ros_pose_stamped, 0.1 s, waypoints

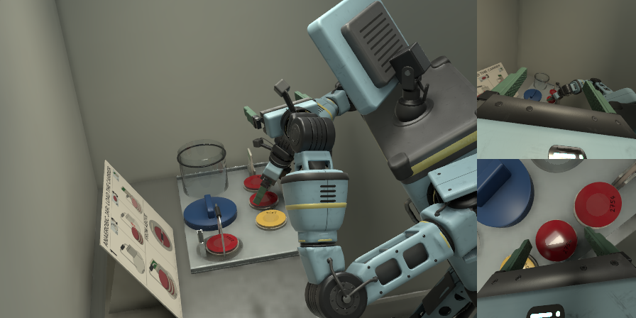R 448 -407 46, 43 -19 -88, -40 -92 0, 104. L 427 19 512, 26 -96 -7, -96 -27 7, 110. Base. Camera 526 1376 1098, -1 -89 -46, -99 6 -10
right_pose: {position: {x: 0.4479, y: -0.4071, z: 0.0463}, orientation: {x: 0.950, y: -0.198, z: 0.237, w: 0.050}}
right_gripper: {position: 0.1039}
left_pose: {position: {x: 0.4265, y: 0.0186, z: 0.5119}, orientation: {x: 0.596, y: -0.424, z: 0.527, w: 0.433}}
left_gripper: {position: 0.1100}
base: {forward: 0.0000, left: 0.0000, turn_left: 0.000}

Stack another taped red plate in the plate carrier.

right_pose: {position: {x: 0.4488, y: -0.4054, z: 0.0423}, orientation: {x: 0.950, y: -0.198, z: 0.237, w: 0.050}}
left_pose: {position: {x: 0.4264, y: 0.0186, z: 0.5123}, orientation: {x: 0.596, y: -0.424, z: 0.527, w: 0.433}}
base: {forward: -0.0001, left: 0.0001, turn_left: 0.000}
